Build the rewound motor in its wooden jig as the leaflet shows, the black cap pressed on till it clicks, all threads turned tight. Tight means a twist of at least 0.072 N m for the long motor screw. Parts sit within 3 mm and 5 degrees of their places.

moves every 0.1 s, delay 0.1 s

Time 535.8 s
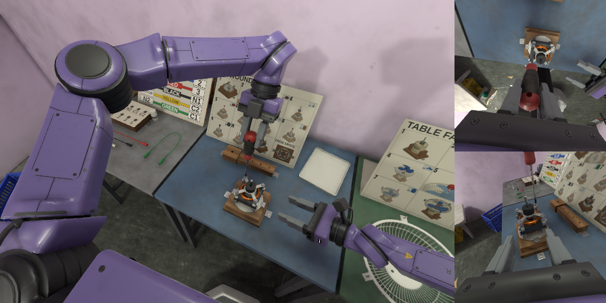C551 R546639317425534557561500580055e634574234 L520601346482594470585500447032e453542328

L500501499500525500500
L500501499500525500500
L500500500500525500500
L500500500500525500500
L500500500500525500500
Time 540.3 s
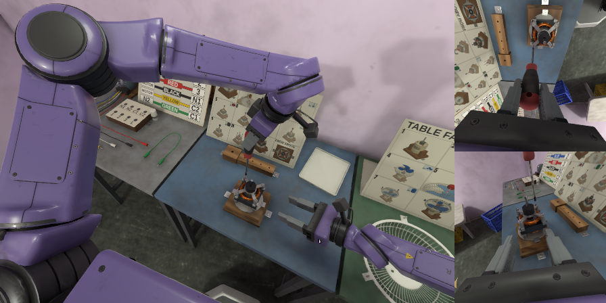C551 R546639317425534557561500580055e634574234 L519599345470594518449500414032e455530321

L500500501501441500500
L500501501500441500500
L500501501500440500500
L500500501500440500500
L499500501500440500500
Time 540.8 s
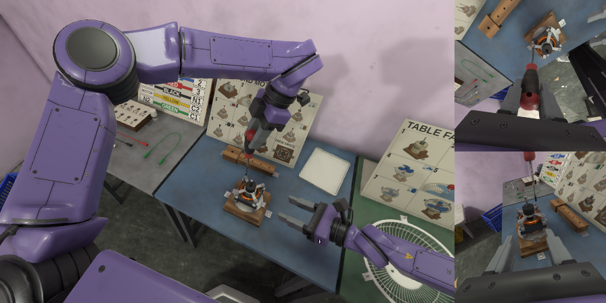C551 R546639317425534557561500580055e634574234 L520599345467594489532500405032e459535324

L499499501500441499500
L499500500500441500500
L499500500499446500500
L500500500499463500500
hold
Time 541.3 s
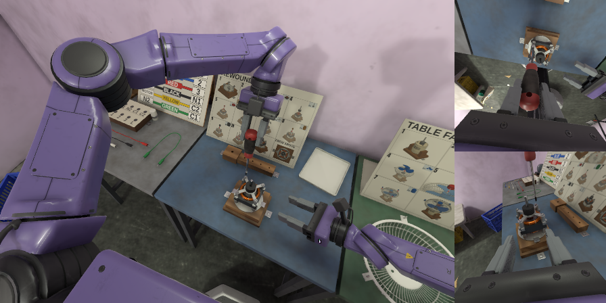C551 R546639317425534557561500580055e635574234 L520599345487594468592500461032e451542328

L501500500500494500500
hold
L500500500
hold
hold
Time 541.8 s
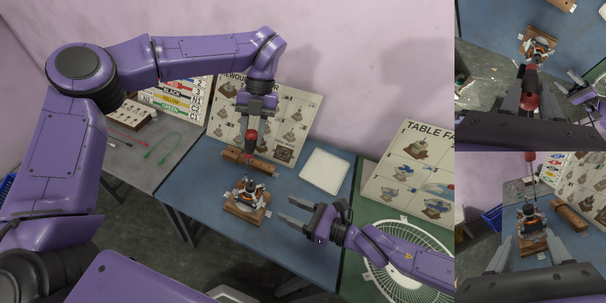C551 R546639317425534557561500580055e634574234 L520599346492594466597500477032e448544329

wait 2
L500500499
L500503499
L499504499
hold
L500500500500502500500
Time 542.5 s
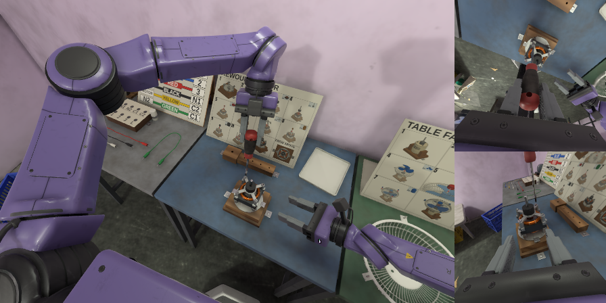C551 R546639317425534557561500580055e634574234 L520600346492594466597500477032e448544329

L500499500500510500500
L500500500500517500500
L500502499500523500500
L501501500500525500500
L501500499500525500500
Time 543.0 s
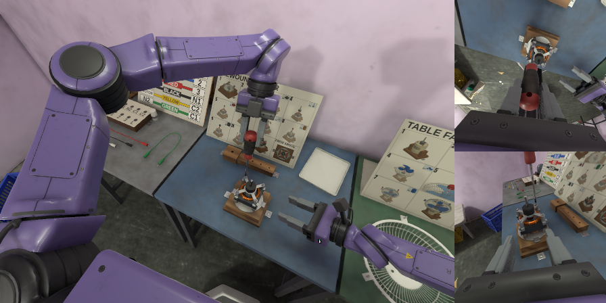C551 R546639317425534557561500580055e634574234 L519600346487594468593500463032e450543328

L500500500501525500500
L500501499500525500500
L500501499500525500500
L500501500500525500500
L500500500500525500500
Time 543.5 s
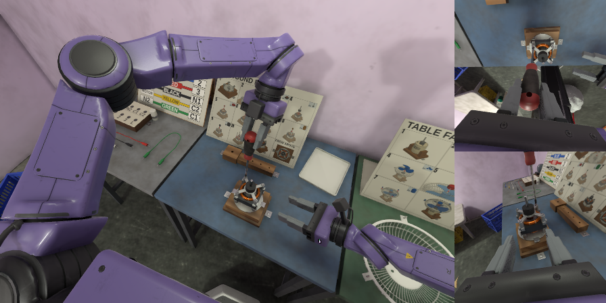C551 R546639317425534557561500580055e634574234 L520601345476594474573500432032e456540327

L500501499500525500500
L500500499500525500500
L500500500500525500500
L500500500500525500500
L500501500500525500500
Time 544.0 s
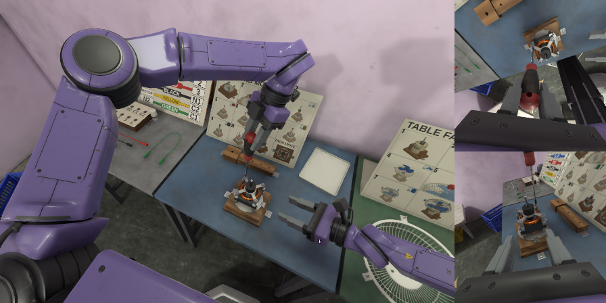C551 R546639317425534557561500580055e634574234 L520601345469594484544500410032e459538325

L500501500500525500500
L500501500500525500500
L500501500500525499500
L500500500500525499500
L500501500501525499500
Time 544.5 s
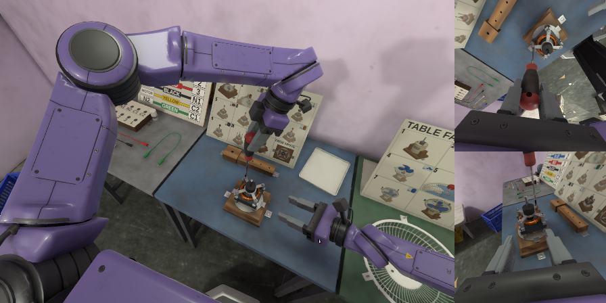C551 R546639317425534557561500580055e634574234 L520601345465594496509500400032e460535324

L500500500500525499500
L500500500500525500500
L500500500500525500500
L500501500500525500500
L500501500500525499500
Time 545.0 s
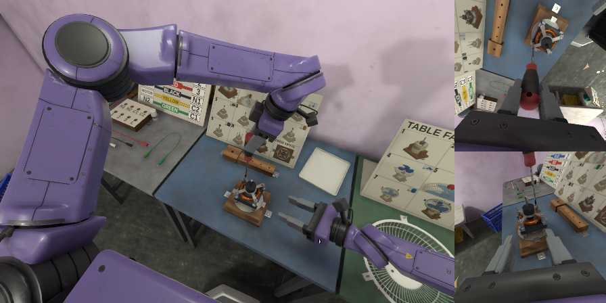C551 R546639317425534557561500580055e634574234 L520601345466594509473500404032e458532322

L500500500500525499500
L500500500500525499500
L500501501500525500500
L500501501500525500500
L500501500500525500500
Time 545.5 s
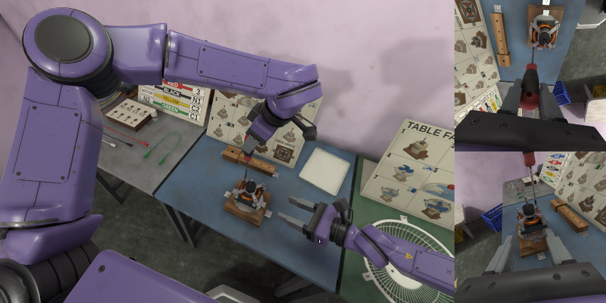C551 R546639317425534557561500580055e635574234 L519601345472594521440500420032e454531322

L500500500500525500500
L500500500500525500500
L500500501500525500500
L500500501500524500500
L500500500500524500500
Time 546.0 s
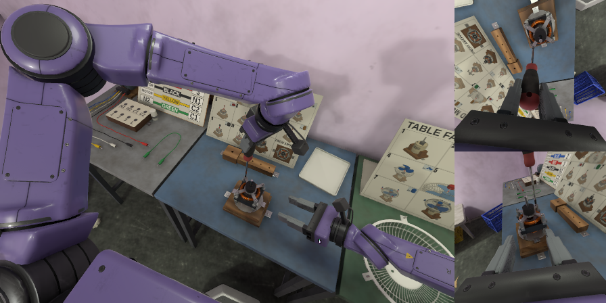C551 R546639317425534557561500580055e634574234 L519602345481594530416500446032e449530321

L500500500500525500500
L499500500500525499500
L500500500500526500500
L500501500500526500500
L500500500500494500500
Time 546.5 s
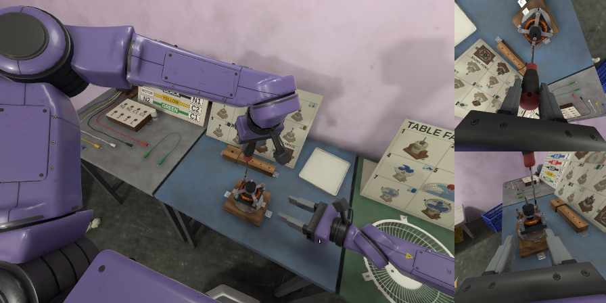C551 R546639317425534557561500580055e634574234 L519602345493594534402500478032e442530321

L500500500500485500500
hold
hold
hold
L499499500500498499500
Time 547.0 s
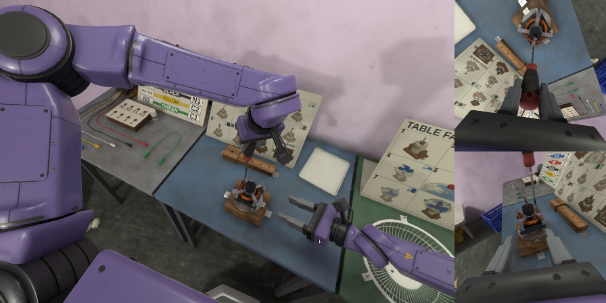C551 R546639317425534557561500580055e634574234 L519602345490594534404499473032e443530321

L500497500500496500500
L500493500500496500500
L501490500500494500500
L500490500500479500500
L500494500500460500500
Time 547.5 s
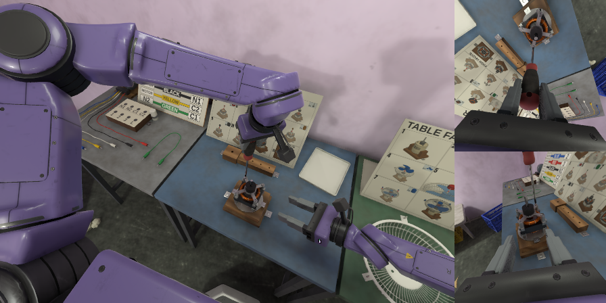C551 R546639317425534557561500580055e634574234 L519600345489594533405500469032e443529321

L500498500500444500500
L502500500500437500500
L502501500500436500500
L501500500501436500500
L500500500501436500500
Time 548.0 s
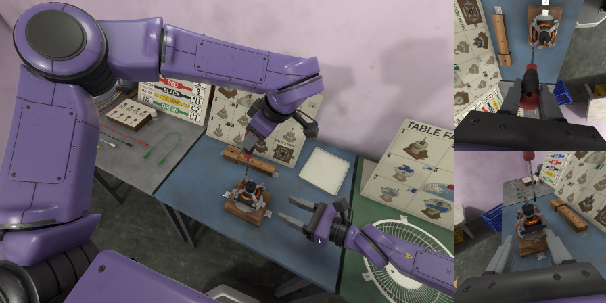C551 R546639317425534557561500580055e634574234 L519599345470594517450500414032e455530321

L499500500500436500500
L500500501500436500500
L500500501500436500500
L500500501500436500500
L499500501500436500500
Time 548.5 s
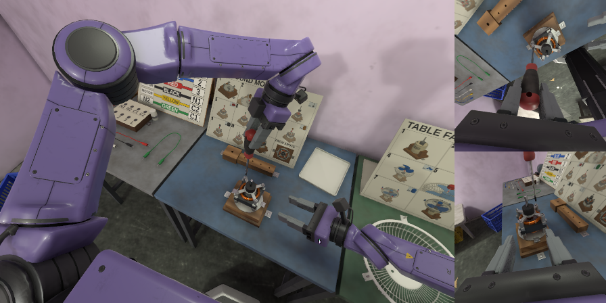C551 R546639317425534557561500580055e634574234 L520599345468594487539500408032e459535324

L499500501500436500500
L499500501499439500500
L499500501499456500500
L500500500
L500500500500492500500
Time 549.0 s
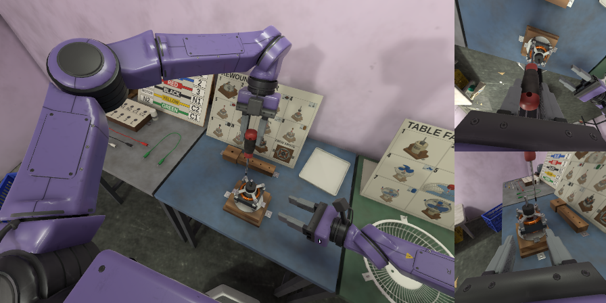C551 R546639317425534557561500580055e635574234 L520599346490594467596500471032e449542328

hold
hold
hold
hold
L500501500
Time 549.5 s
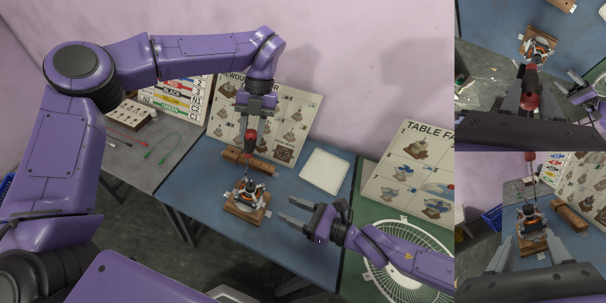C551 R546639317425534557561500580055e634574234 L519599346492594466597500477032e448543328

L500503499
L500504499
hold
L499500500500504500500
L500499500500512500500
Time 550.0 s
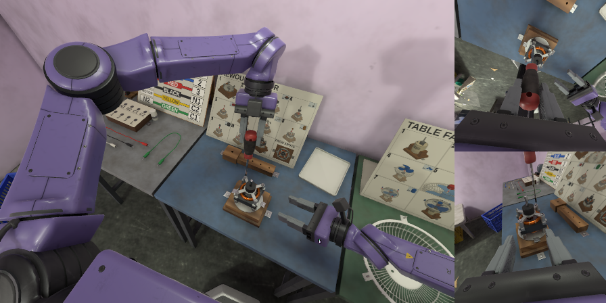C551 R546639317425534557561500580055e634574234 L519600346492594466597500477032e448543329

L500500500500519500500
L501501499500524500500
L500502500500525501500
L500501500500525500500
L500501500500525500500
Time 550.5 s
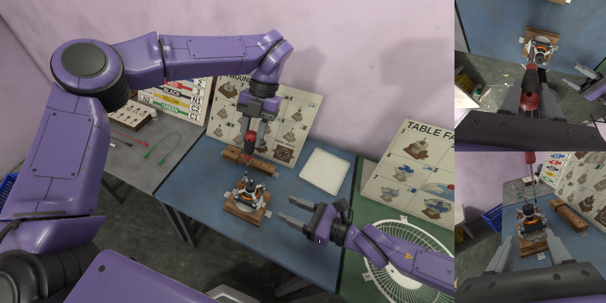C551 R546639317425534557561500580055e634574234 L519601346484594469589500454032e452542328

L500500499500525500500
L500500499500525500500
L500500499500525500500
L500501500500525500500
L500501500500525500500
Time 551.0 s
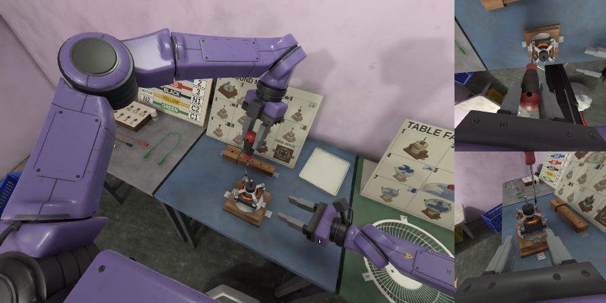C551 R546639317425534557561500580055e634574234 L520601345474594476567500425032e457539326

L500500500500525500500
L500501500500525500500
L500500500501525500500
L500501500501525500500
L500500500501525500500
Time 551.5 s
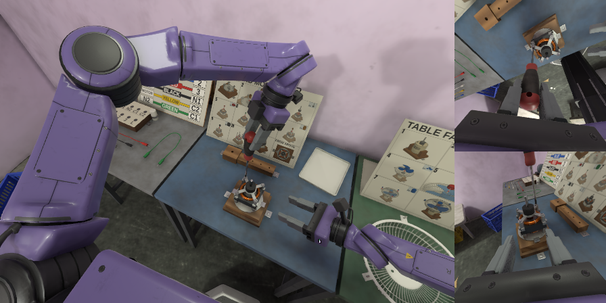C551 R546639317425534557561500580055e634574234 L520601345467594487536499407032e460536324

L500501500500525500500
L500501500500525500500
L500501500500525500500
L500500500500525500500
L500500500500525500500
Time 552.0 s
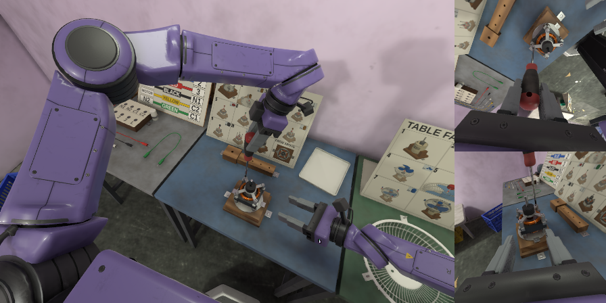C551 R546639317425534557561500580055e634574234 L520601345465594500500499400032e460534323

L500501500500525500500
L500501500500525499500
L500500500500525499500
L500500500500525499500
L500501501500525500500
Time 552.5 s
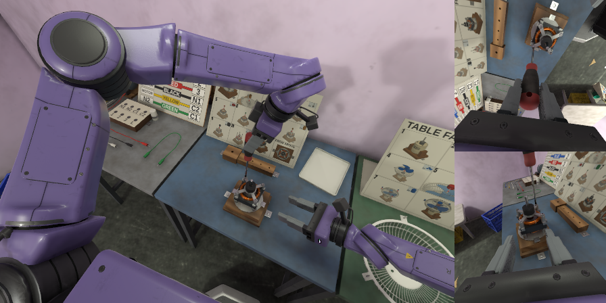C551 R546639317425534557561500580055e634574234 L520601345467594512464500407032e457532322

L500501501500525500500
L500501500500525500500
L500500500500525500500
L500500500500525500500
L500500501500525500500
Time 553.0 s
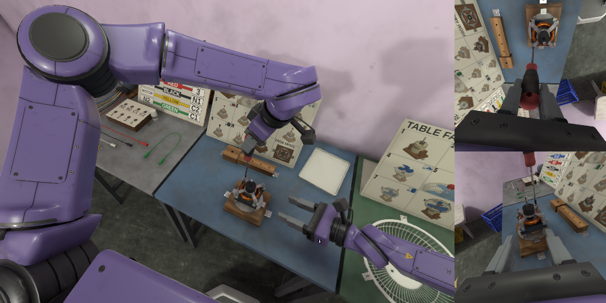C551 R546639317425534557561500580055e634574234 L519601345473593524433500426032e453530321

L500501501500524500500
L500501500500525500500
L500500500500525500500
L500500500500525500500
L500501501499525500500
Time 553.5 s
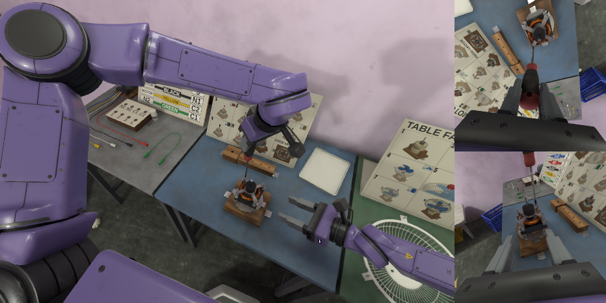C551 R546639317425534557561500580055e634574234 L519601345483593531411500454032e447529321

L500501501500525500500
L500500500500525500500
L499500500500525500500
L499500500500525500500
L500500500500525500500
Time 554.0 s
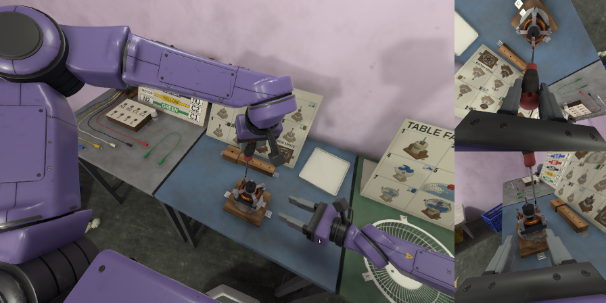C551 R546639317425534557561500580055e634574234 L519602345496594535401499489032e440530321

L500500500500499500500
hold
hold
hold
hold
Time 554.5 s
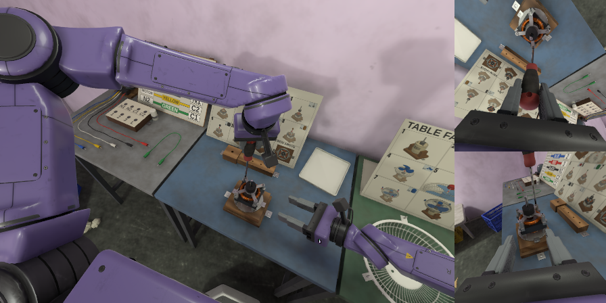C551 R546639317425534557561500580055e634574234 L519602345498594535400499495032e439530321

L499499500500498499500
L499497500500496500500
L500493500
L501489500500494500500
L500491500500481500500
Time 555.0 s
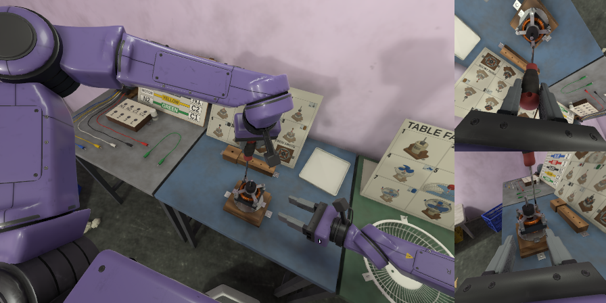C551 R546639317425534557561500580055e635574233 L519601345497594535400500491032e440530320

L499495500500463499500
L499499500500448499500
L501500500500441500500
L501500500500440500500
L501500500500440500500
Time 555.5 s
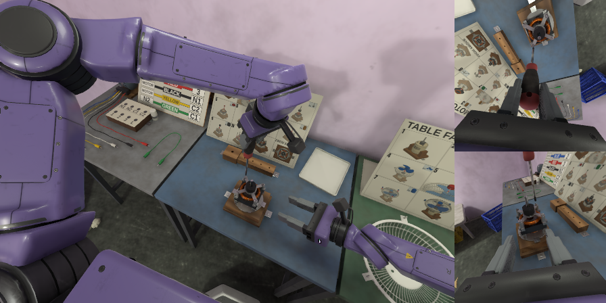C551 R546639317425534557561500580055e635574234 L519599345481594529417500444032e448528320

L500500500500439500500
L500500500500439500500
L500500500500439500500
L501500501500439500500
L500500501500439500500
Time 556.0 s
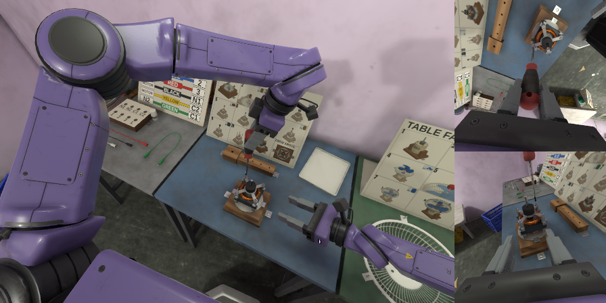C551 R546639317425534557561500580055e634574234 L519599345466594503491500400032e459531322

L500500501500439500500
L499500501500439500500
L499500501500439500500
L499500501499439500500
L500500500499442500500
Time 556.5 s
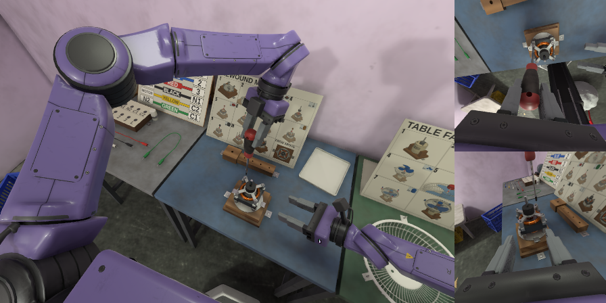C551 R546639317425534557561500580055e634574234 L519599346476594476571500430032e456538326

L500500500499458500500
hold
hold
hold
hold
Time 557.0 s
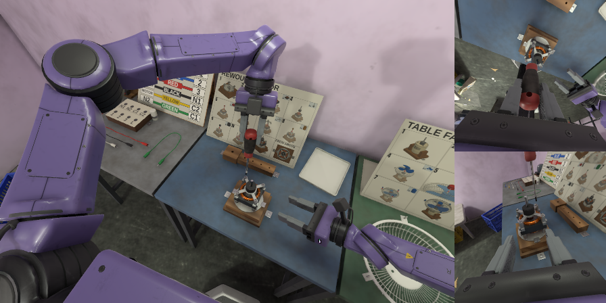C551 R546639317425534557561500580055e635574234 L520599346493594466597499477032e448542328

hold
hold
hold
L499502500
L499504499
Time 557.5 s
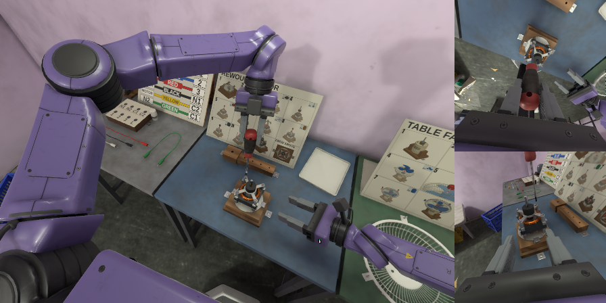C551 R546639317425534557561500580055e635574234 L520599346493594466597499477032e448542328

hold
L499501500500501500500
L499499500500508500500
L500499500500515500500
L500501499500522500500
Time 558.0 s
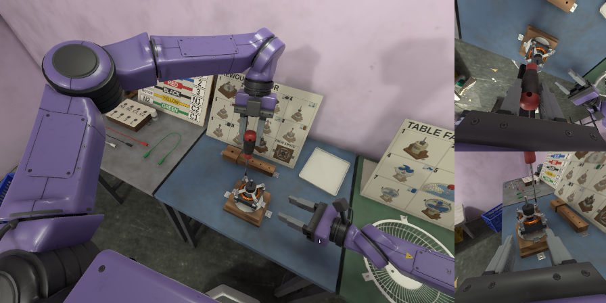C551 R546639317425534557561500580055e635574234 L519600346492594466597499475032e448543328

L501501500500524500500
L500501500500525500500
L500501500500525500500
L500501500500525500500
L500500500501525500500
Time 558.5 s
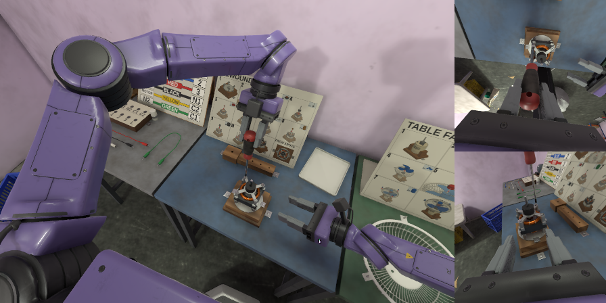C551 R546639317425534557561500580055e634574234 L519601346481594470583499444032e453540327

L500500500501525500500
L500500499500525500500
L500501499500525500500
L500501500500525500500
L500501500500525500500
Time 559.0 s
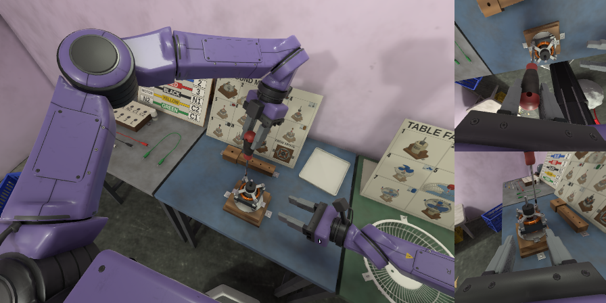C551 R546639317425534557561500580055e634574234 L519601346472594479558499418032e458538325

L500501500500525500500
L500500500501525500500
L500500500501525500500
L500500500501525500500
L500501500500525500500
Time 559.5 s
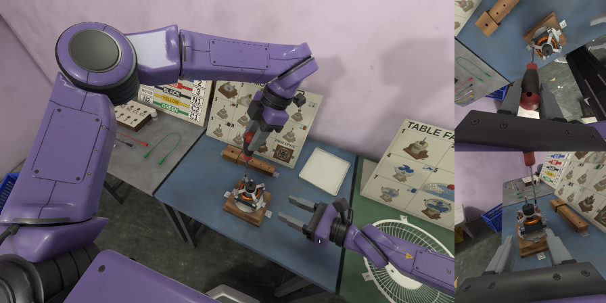C551 R546639317425534557561500580055e634574234 L519601346466594491525499403032e459535324

L500501501500525500500
L500500501500525500500
L500500501500525500500
L500501501501525500500
L500501500501525500500
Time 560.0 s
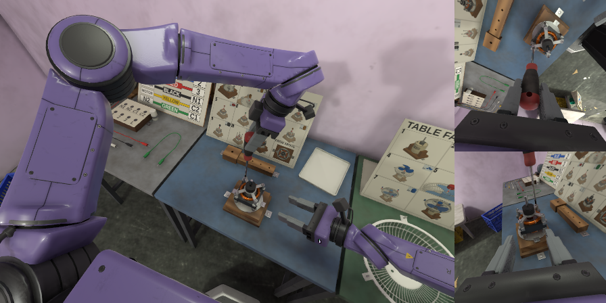C551 R546639317425534557561500580055e634574234 L519601346465594503489499401032e459533322

L500500500501525500500
L500500501500525500500
L500500501500525500500
L500501501500525500500
L500500500501525500500
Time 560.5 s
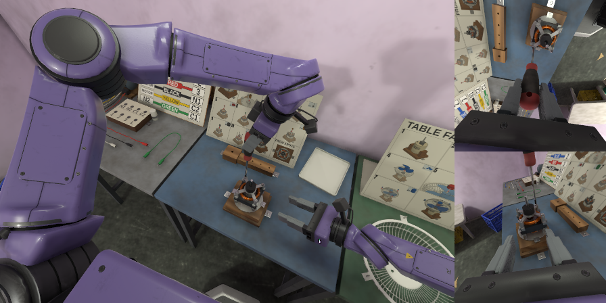C551 R546639317425534557561500580055e634574234 L519601346469594515454499411032e456531321

L500500500501525500500
L500500501500525500500
L500500501500525500500
L499501501500525500500
L500501500500525500500
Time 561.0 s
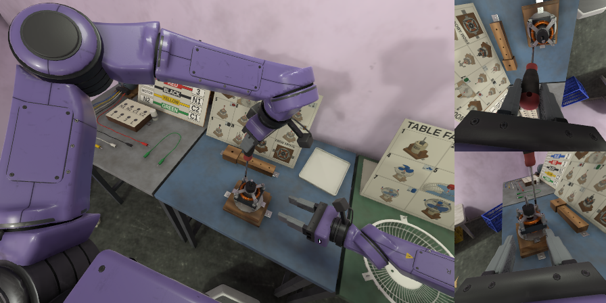C551 R546639317425534557561500580055e634574234 L519601345476594526425499434032e451529321

L500500500500525500500
L500500500500525500500
L500501501500525500500
L500501500500525500500
L499501500500525500500
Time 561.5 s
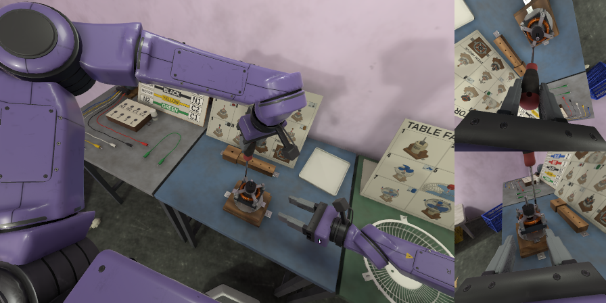C551 R546639317425534557561500580055e634574234 L519601345487594532406500465032e445529321

L499501500500525500500
L500500501500525500500
L500500501500524500500
L500500500500524500500
L500500500500525500500
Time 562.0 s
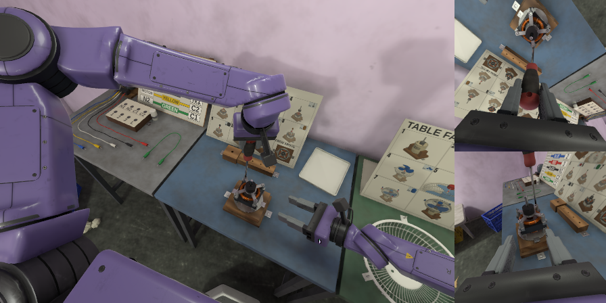C551 R546639317425534557561500580055e634574234 L519602345500594535400500500032e438531321

L500500500501526500500
L500500500500496500500
hold
hold
hold
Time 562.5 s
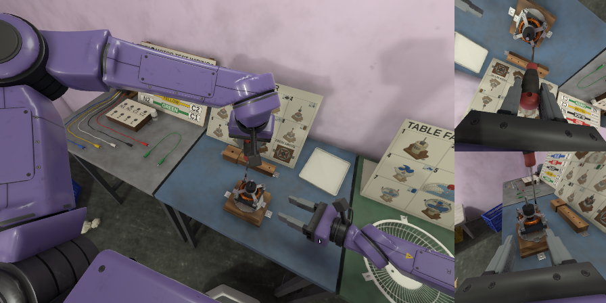C551 R546639317425534557561500580055e635574234 L519602345505594534401501513032e435531321

hold
L499500500500494499500
L499500500500489500500
L500500500500489500500
hold
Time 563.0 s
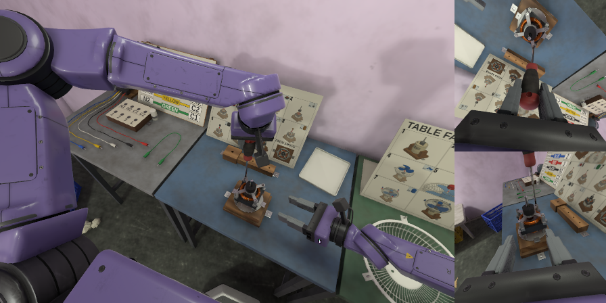C551 R546639317425534557561500580055e635574234 L519602345502594535400501505032e437531321

hold
hold
hold
hold
L500499500
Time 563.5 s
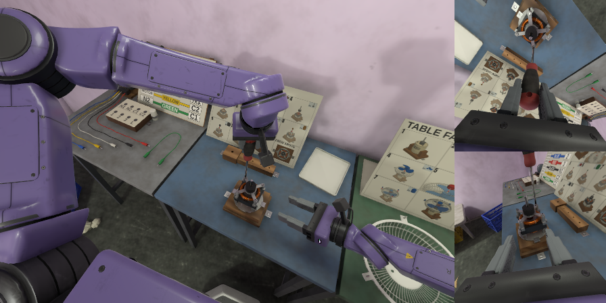C551 R546639317425534557561500580055e635574234 L519602345500594535400500500032e438531321

L500497500
L500493500
L501489500500495500500
L504487499500479500500
L508487498501459500500
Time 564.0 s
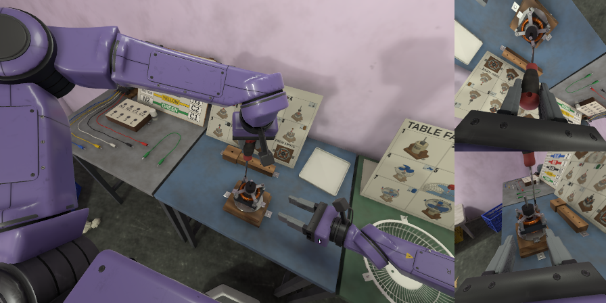C551 R546639317425534557561500580055e634574233 L519601345500594534400500499032e437530320

L511486496502444500500
L512495494501438501490
L512500498500437501490
L511500500500438501490
L510500498500438500500
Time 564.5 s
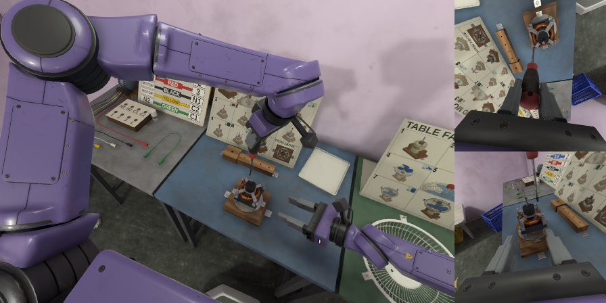C551 R546639317425534557561500580055e634574234 L523598345477594526425500433032e454528320

L511499495501438500500
L511500492501438500500
L512500493500438500500
L511501493500438500500
L511500494500437500500
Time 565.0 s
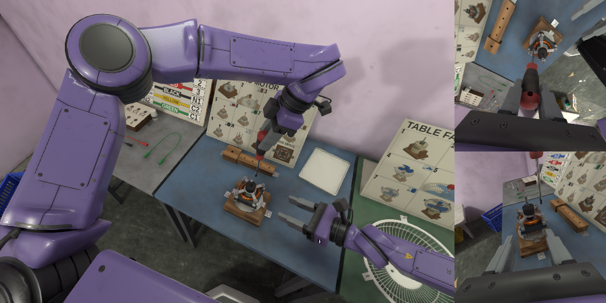C551 R546639317425534557561500580055e634574234 L528598343465594498506500400032e467533320

L509501494500437500500
L507501494500437500500
L505502494500437500500
L504502495499441500500
L504502495499457500500
